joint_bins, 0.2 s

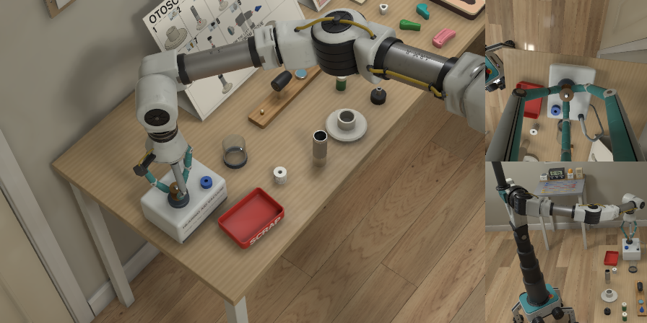R joints 75 40 -84 51 -96 79 -111, 664 -336 907, 0 0 -100, 51 -86 -1, 25, tips 0 -18 199, 17 9 199, -18 10 199. Torso joints 462. Base. Camera 362 588 2350, 9 -57 -82, -99 -8 -6

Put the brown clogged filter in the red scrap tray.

139 135 129 142 129 141 134 13 128 132 127 123 125 126 133 125 126 128 128 128 128
